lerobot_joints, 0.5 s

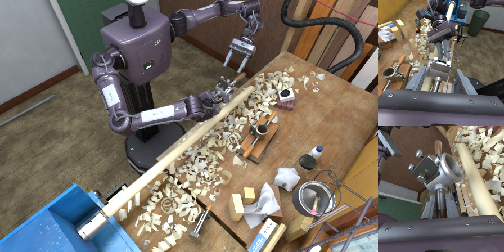R joints 75 25 -64 82 -71 37 -93, 462 87 229, -37 81 -45, 75 -2 -66, 19. L joints 96 77 -70 109 -69 45 -118, 458 207 328, 13 -79 -60, -99 -17 1, 63. Torso joints 719. Camera 917 -548 1065, -41 41 -81, 71 70 0
{"right_j1.pos": 75.0, "right_j2.pos": 24.8, "right_j3.pos": -64.5, "right_j4.pos": 82.0, "right_j5.pos": -70.9, "right_j6.pos": 37.2, "right_j7.pos": -92.8, "right_grip.pos": 18, "left_j1.pos": 96.2, "left_j2.pos": 77.3, "left_j3.pos": -69.9, "left_j4.pos": 108.7, "left_j5.pos": -69.1, "left_j6.pos": 45.2, "left_j7.pos": -117.9, "left_grip.pos": 57, "t1.pos": 718.7}

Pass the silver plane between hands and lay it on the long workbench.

{"right_j1.pos": 100.0, "right_j2.pos": 22.9, "right_j3.pos": -98.9, "right_j4.pos": 65.7, "right_j5.pos": -72.5, "right_j6.pos": 72.3, "right_j7.pos": -113.5, "right_grip.pos": 0, "left_j1.pos": 94.0, "left_j2.pos": 78.8, "left_j3.pos": -71.0, "left_j4.pos": 110.2, "left_j5.pos": -66.5, "left_j6.pos": 44.2, "left_j7.pos": -118.6, "left_grip.pos": 55, "t1.pos": 718.6}
